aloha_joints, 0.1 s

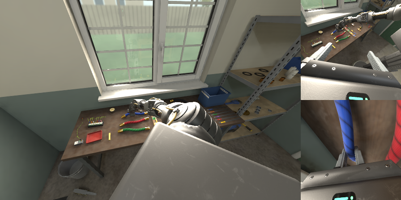R joints 39 40 -43 36 -28 -21 9, 615 -607 43, 46 -23 -86, -52 71 -47, 23. L joints 92 30 -74 85 -58 42 -118, 552 42 543, -23 -84 -49, -97 23 5, 110. Torso joints 889. Camera 91 -75 834, 36 -67 -64, -88 -48 0
[1.599, 0.532, -1.299, 1.477, -1.019, 0.738, -2.057, 1.00, 0.674, 0.703, -0.757, 0.620, -0.496, -0.373, 0.160, 0.21, 0.889]

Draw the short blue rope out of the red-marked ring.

[1.598, 0.533, -1.298, 1.480, -1.019, 0.738, -2.056, 1.00, 0.757, 0.620, -0.752, 0.409, -0.514, -0.281, 0.109, 0.00, 0.889]
